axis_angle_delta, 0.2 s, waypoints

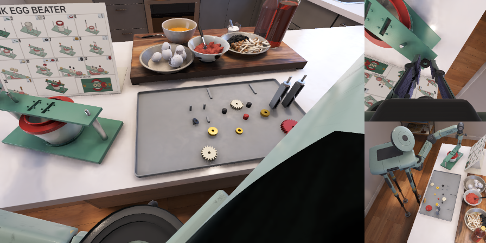R 788 126 163, 0 0 -100, 20 98 0, 22. Base. Head -40 50. Camera 215 -49 422, 49 -41 -77, -64 -76 0

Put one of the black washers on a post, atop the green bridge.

position: 0.0 0.0 -0.7; rotation: -0.07 -1.00 -0.02 0.1; gripper: 1.8
base: 0.0 0.0 0.0
head: 0.5 -0.1
